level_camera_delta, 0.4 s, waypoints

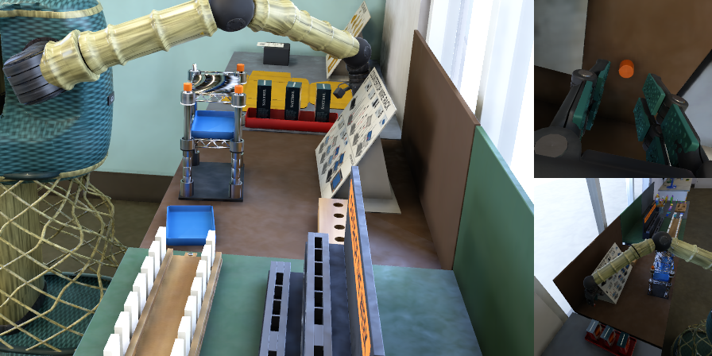R 333 686 2133, 22 97 0, 3 0 100, 40. Base. Camera 753, 2 38 93, 100 -5 0

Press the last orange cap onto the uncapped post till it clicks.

R499511500 B500500500
